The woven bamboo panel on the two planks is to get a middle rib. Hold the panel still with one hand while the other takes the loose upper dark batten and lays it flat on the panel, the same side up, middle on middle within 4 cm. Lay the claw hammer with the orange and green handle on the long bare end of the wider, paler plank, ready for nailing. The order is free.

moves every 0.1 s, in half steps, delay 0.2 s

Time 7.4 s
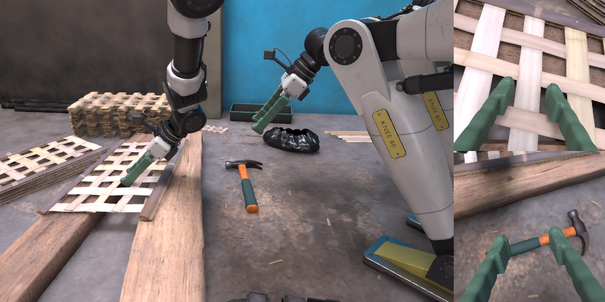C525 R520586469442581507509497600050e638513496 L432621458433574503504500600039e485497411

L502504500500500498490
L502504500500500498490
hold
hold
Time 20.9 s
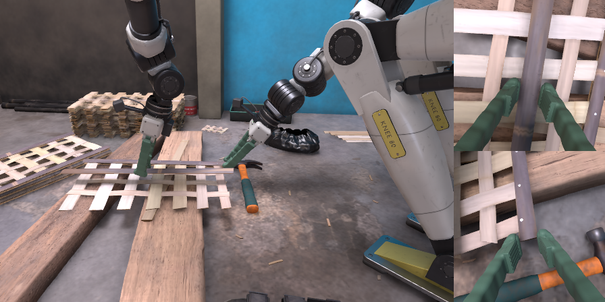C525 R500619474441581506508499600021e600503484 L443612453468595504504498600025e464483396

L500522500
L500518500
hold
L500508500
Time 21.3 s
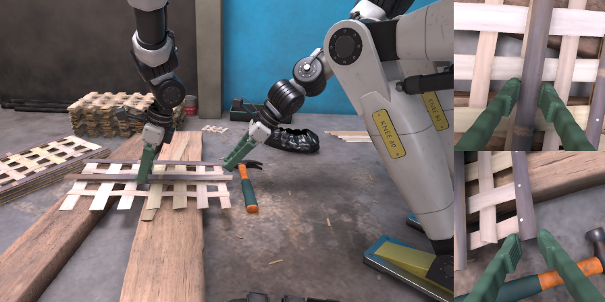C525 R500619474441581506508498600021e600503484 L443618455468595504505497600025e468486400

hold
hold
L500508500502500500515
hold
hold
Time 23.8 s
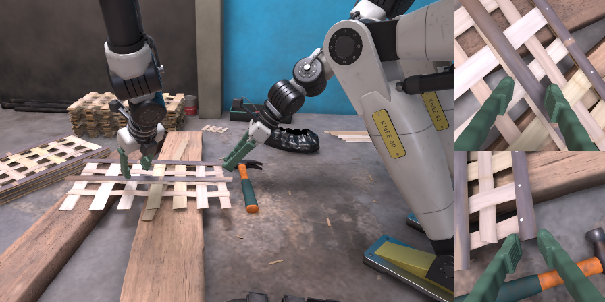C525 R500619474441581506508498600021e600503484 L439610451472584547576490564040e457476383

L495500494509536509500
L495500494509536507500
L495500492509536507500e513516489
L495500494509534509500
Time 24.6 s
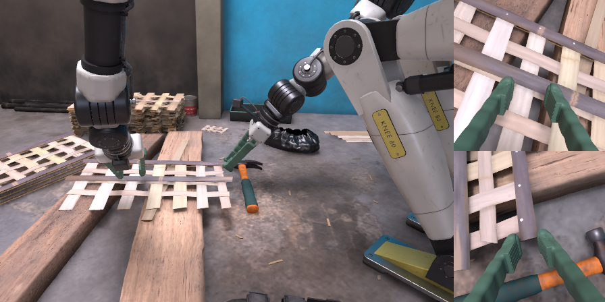C525 R500619474441581506508498600021e600503484 L437610449494575566599495515040e461480380

hold
L498500500
hold
hold
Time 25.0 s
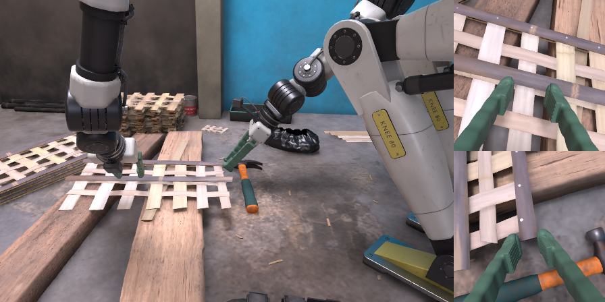C525 R500619474441581506508498600021e600503484 L437610448499573569600498504040e463483379

R500500500500500500529 L500516500
R500498500 L500530498
R512488499 L500530498
R524476498 L498524498
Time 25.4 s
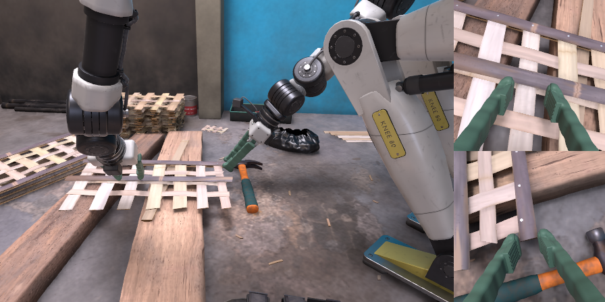C525 R500619474441581506508498600027e600503484 L437613448499573569600498504040e464485380

R534466499e558516565 L498522500498498502500
R540456496 L498522500
R544452498 L498518500
R544452496 L500516500
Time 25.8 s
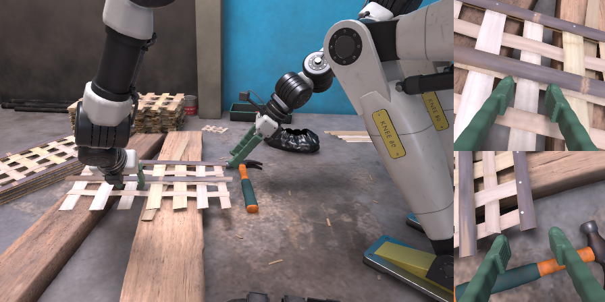C525 R506613474441581506508498600050e609506494 L437618448498573568600498504040e473493383

R542456496 L500514500
R536464499 L502510498
R526474500
R512486499
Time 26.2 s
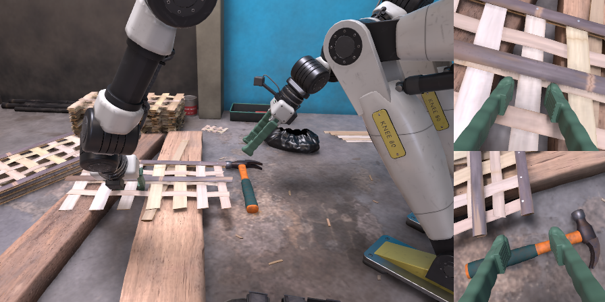C525 R515602473441581506508498600050e622508505 L436621448498573569600498504040e481499387

hold
hold
R500502500
hold
L502504498500500500460
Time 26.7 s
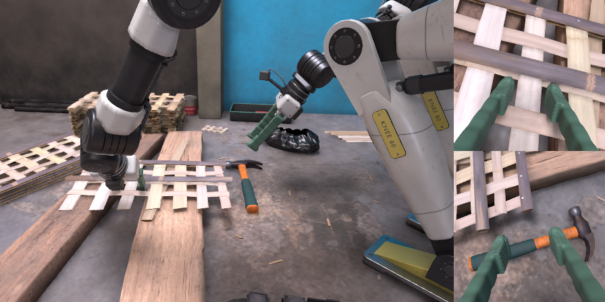C525 R517600473441581506508498600050e626508508 L436621448498573569600498504040e482500387

hold
hold
hold
hold
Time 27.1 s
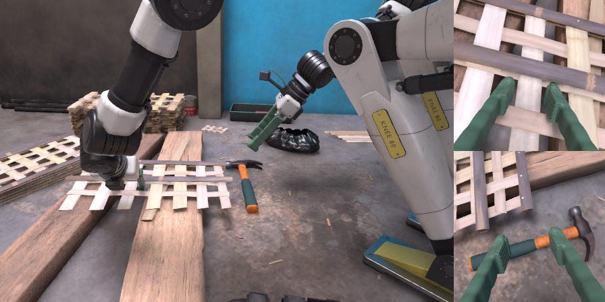C525 R517600473441581506508498600050e626508508 L436621447498573569600499504034e483500388

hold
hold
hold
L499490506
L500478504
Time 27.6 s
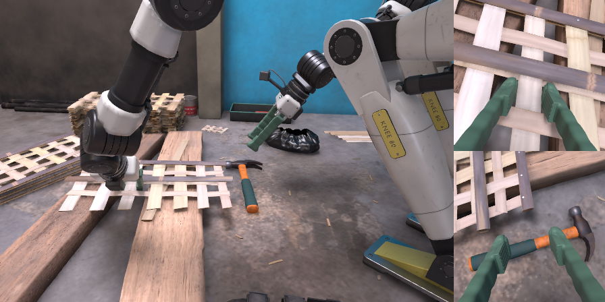C525 R517600473441581506508498600050e626508508 L436621447498573569600499504031e483501388

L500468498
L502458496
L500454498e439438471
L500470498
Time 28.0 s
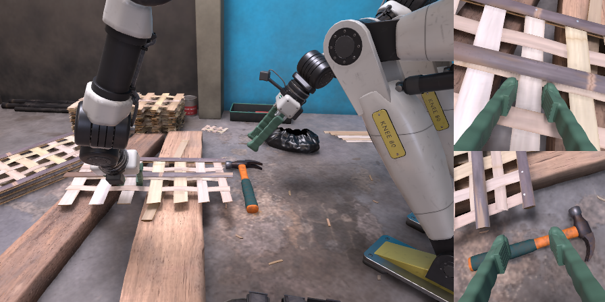C525 R517600473441581506508498600050e626508508 L437617448497573568600499505031e472492384

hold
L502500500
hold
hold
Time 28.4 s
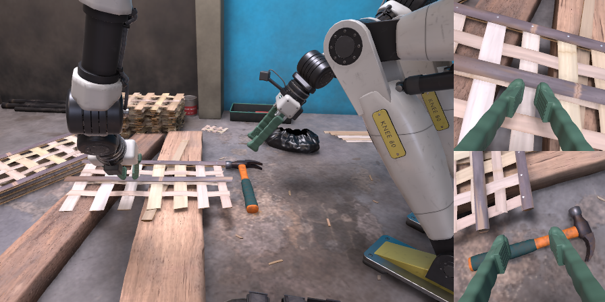C525 R517600473441581506508498600050e626508508 L437611448498573569600499505007e464484380

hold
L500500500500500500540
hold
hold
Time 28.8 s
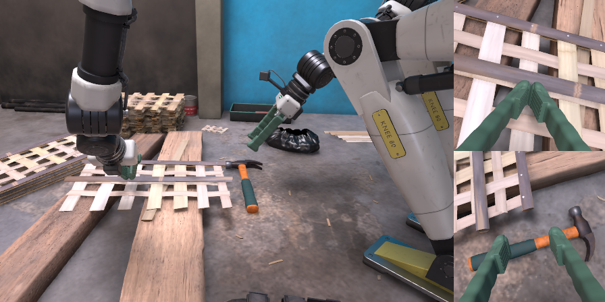C525 R517600473441581506508498600050e626508508 L437611447498573569600498504000e464484380

hold
hold
hold
L500504500
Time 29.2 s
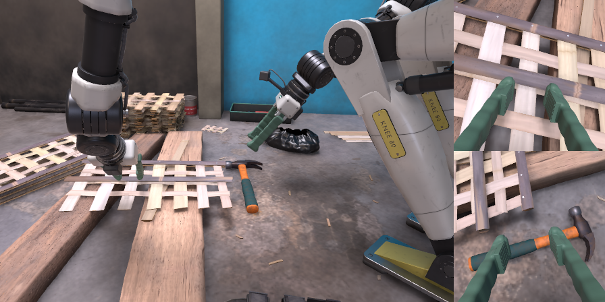C525 R517600473441581506508498600050e626508508 L437611447498573569600499504040e464484380

L500516498500498500500
L502528498
L502530500500498500500
L500526500
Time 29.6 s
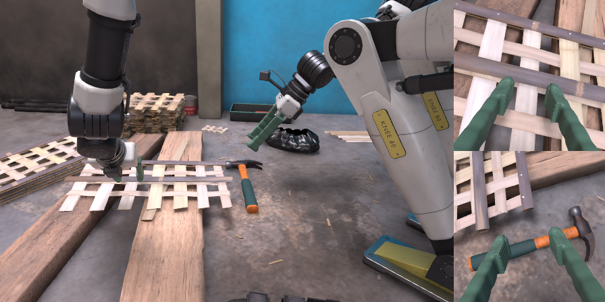C525 R517600473441581506508498600050e626508508 L437614447498573569600498505040e466486380

L498524500
L500520500
L502516502
L500514500498498500500
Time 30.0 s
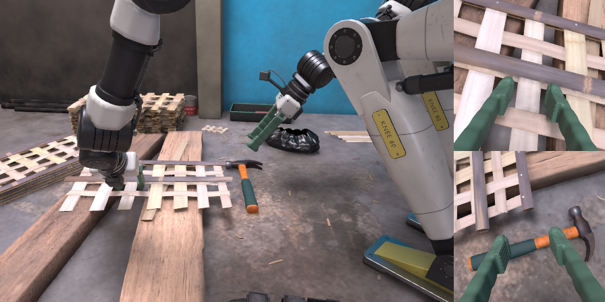C525 R517600473441581506508498600050e626508508 L437619447498573569600498505040e475495384

hold
hold
L500506498500500500490
L500506498500500500490
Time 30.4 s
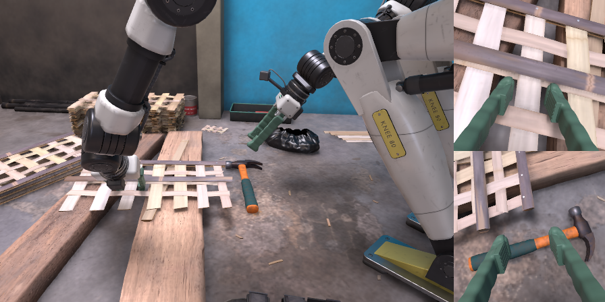C525 R517600473441581506508498600050e626508508 L437621447497573568600498506040e481499386

L502506498498498500490
L502504498498498500466
hold
hold
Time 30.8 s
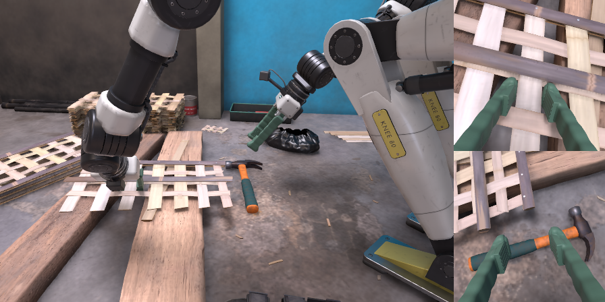C525 R517600473441581506508498600050e626508508 L437621447497573568600498506032e483500387

hold
hold
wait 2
L500498500e483488492
L500494500e464476483
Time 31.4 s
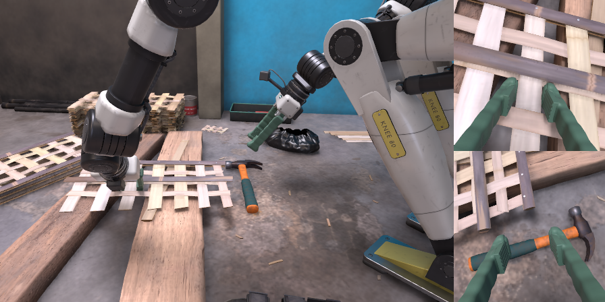C525 R517600473441581506508498600050e626508508 L437621447497573568600498506031e482500387

L500486502e454466480
L500478500e452462478
L500470500
L500468500
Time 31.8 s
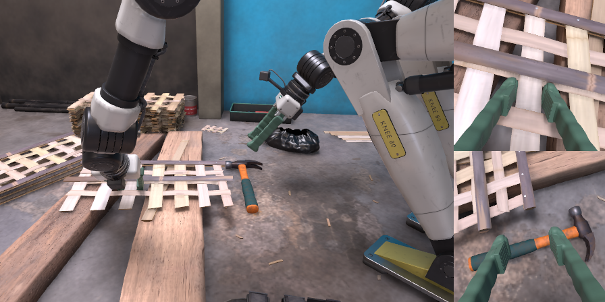C525 R517600473441581506508498600050e626508508 L437620447496574568600499507031e476495384

L500466500
L500466498
L500478500
hold
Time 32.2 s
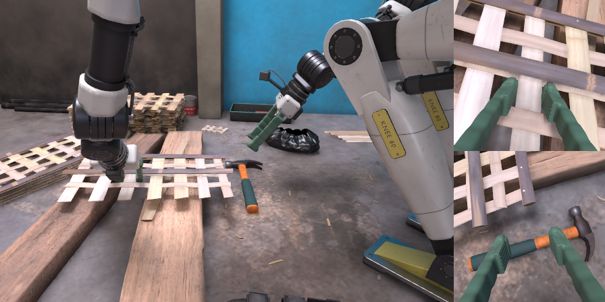C525 R517600473441581506508498600050e626508508 L437614447496574568600499507031e466486380

hold
L500498500
R504498502 L500498500502498500500
R529490509 L498494502502492500500
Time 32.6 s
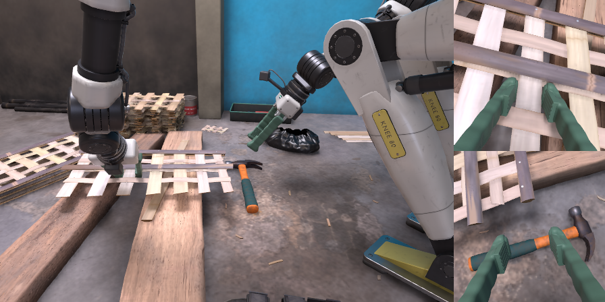C525 R517600473441581506508498600050e626508508 L437611447497574568600498506031e463483378

R556480519 L498492504502484498500
R579474527 L497490506500476498500
R589470530e580484557 L495490509500470500500
R595468531e582478559 L495492512500466500500
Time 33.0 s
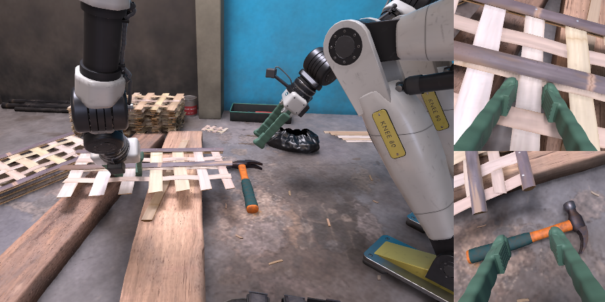C525 R524598475441581506508498600050e632508512 L436611448493573568599498513031e462482377

R595468533e583474555 L495496511500464498500
R597468533e585470548 L495498511502464498500
R597468533e586466544 L497498510500464500500
R597468533e586462538 L497498510500464500500
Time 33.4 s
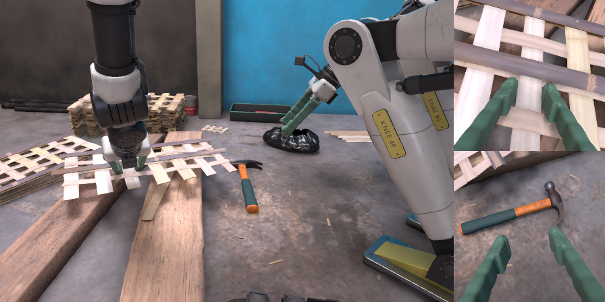C525 R544591482441581506508498600050e650504524 L435609450475574563592498538031e461481375

R595468533e584456534 L495498511500464500500
R591470530e579456529 L495498509500466500500
R583472529e572456523 L497498510500466500500
R573476525e564458518 L497500508500464500500
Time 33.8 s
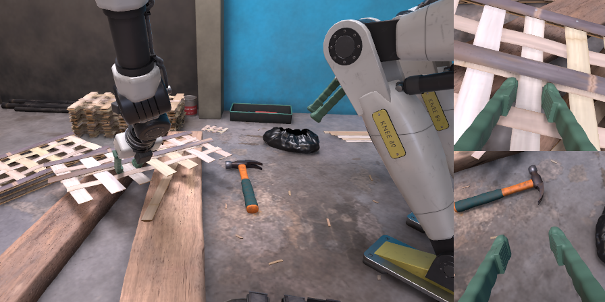C525 R565583489441581506508498600050e668495533 L434609452459574553578499563031e463483376

R560480523e553462513 L497500508502464500500
R548484516e541470510 L497500510502464500500
R537488513 L497500510500464500500
R521494506 L497502510500464500500
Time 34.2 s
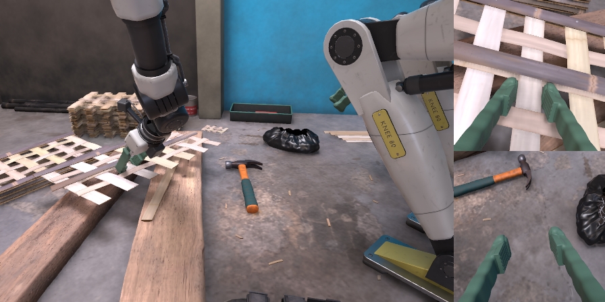C525 R581578495441581506508498600050e683486537 L433609454446574539558499582031e467487380

R508498503 L497502508500464500500
L497502508500468500500
R500500500 L499504508500470500500
L499508506500472500500
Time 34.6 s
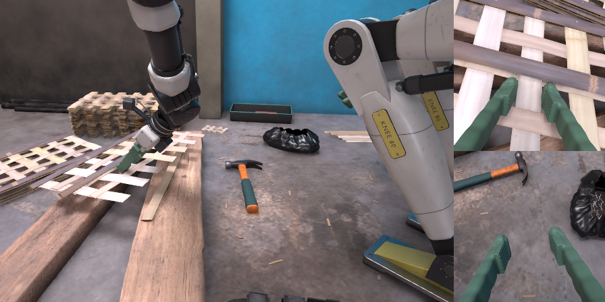C525 R586576496441581506508498600050e687482538 L432610456437574522532499595031e472492386

L499512506500476500500
L498518504500482500500
L500526504500486502500
L502532502502492502500
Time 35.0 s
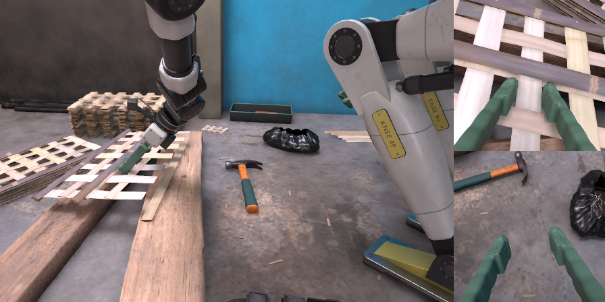C525 R586576496441581506508498600050e687482538 L432612457434575508511500599031e478497393

L502534502
L500528500
L502520502500500500500
hold
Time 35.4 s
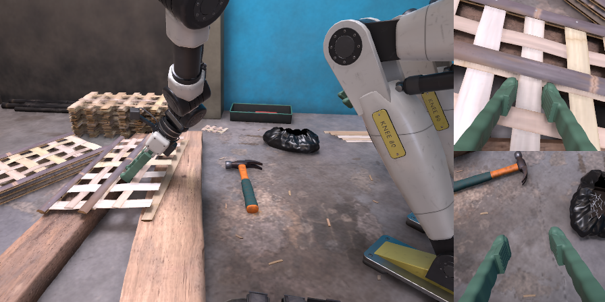C525 R586576496441581506508498600050e687483538 L432619458434575503504500600031e486501401

hold
hold
L500504500500500500510
L500504500500500500509
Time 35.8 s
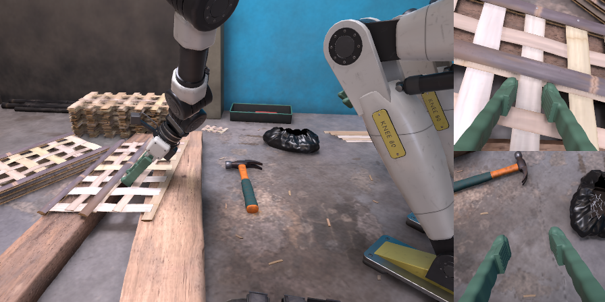C525 R586576496441581506508498600050e687483538 L432621458434575503504500600031e489501404

hold
hold
L500492498
L500470498
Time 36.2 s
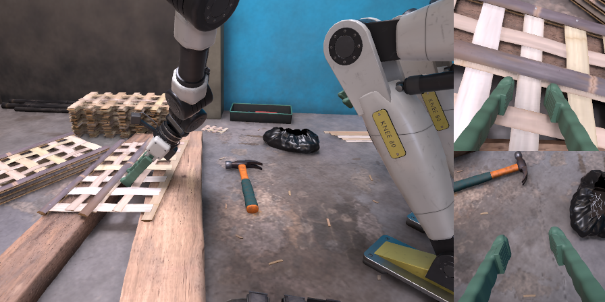C525 R586576496441581506508498600050e687483538 L432621458433575503505500600039e489501404

L508450503498504498500
R500500500 L527442512496514496500
L544454518493522493500
L556476523491528491500
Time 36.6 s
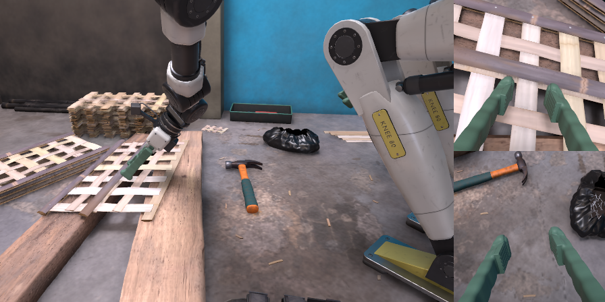C525 R586576496441581506508498600050e687482538 L434614459434575504507501600040e483499398

L565492528489532489500
L567498530489534489500
L565500528489534489500
L565500526489534489500
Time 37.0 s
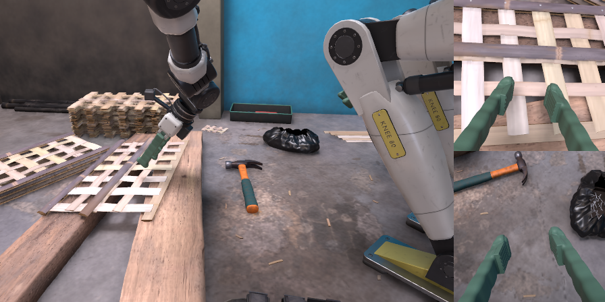C525 R586576496441581506508498600050e687483538 L446609464442580512529506596040e476495391

L567498526489532489500
L567498526489532487500
L567498528491534487500
L565498528491532489500
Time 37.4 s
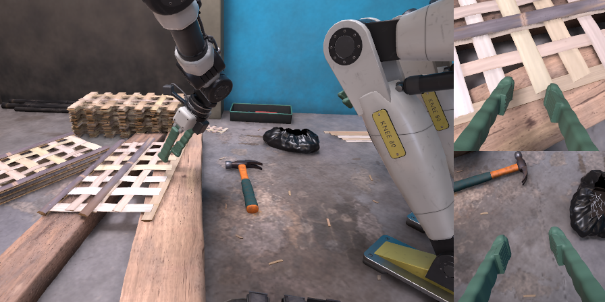C525 R586576496441581506508498600050e687483538 L461608470452586519552511584040e475494392

L567498528489532489500
L567498528489534487500
L567498526489534487500
L567498526489532489500
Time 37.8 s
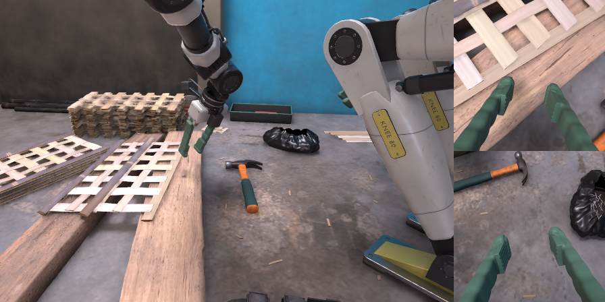C525 R586576496441581506508498600050e687483538 L475608476465591522573512568040e475494395

L567498526489532489500
L567498526489532487500
L566498524489532487500
L567498526489532489500
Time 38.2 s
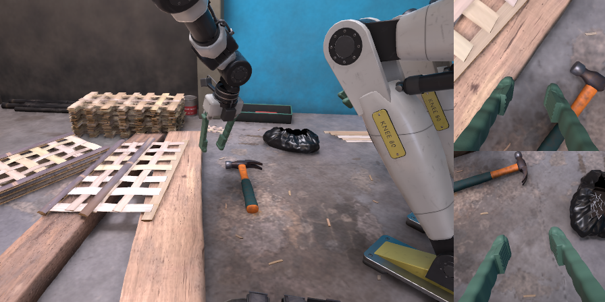C525 R586576496441581506508498600050e687483538 L490607481478595522588510546040e477494401

L562498524489532489500
L558498523491530489500
L552506519491526491500
L546516518491522493500
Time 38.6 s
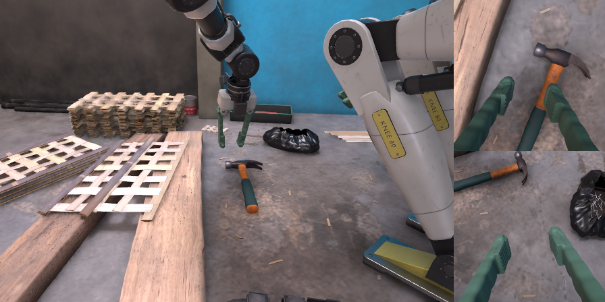C525 R586576496441581506508498600050e687483538 L504607487491598518597505523040e480494410

L533526513493516495500
L519534506498508496500
L508528501500504498500
L502514500
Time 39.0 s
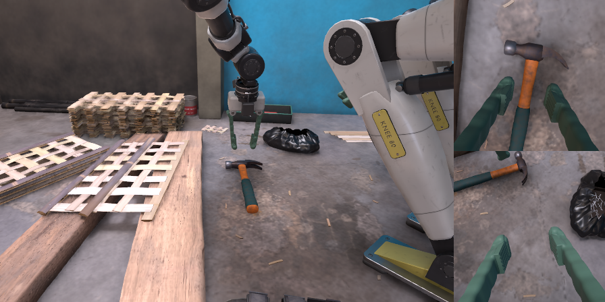C525 R586576496441581506508498600050e687483538 L513611490498599514600501508040e486495419

hold
hold
L498524498500500500510
L498548496
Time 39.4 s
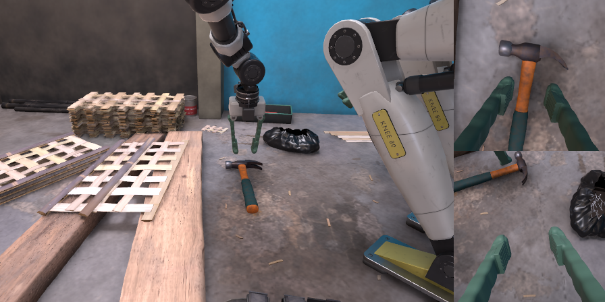C525 R586576496441581506508498600050e687483538 L513614490499599514600500507040e488495420

L500556496
L500554498
L500548498
L500540498
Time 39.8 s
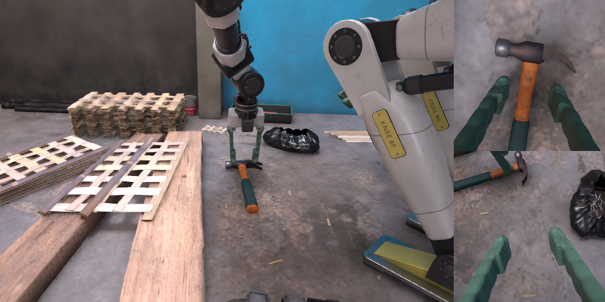C525 R586576496441581506508498600050e687483538 L513624490499599514600500507050e494497423

L500532500
L500524500
L500512500
hold
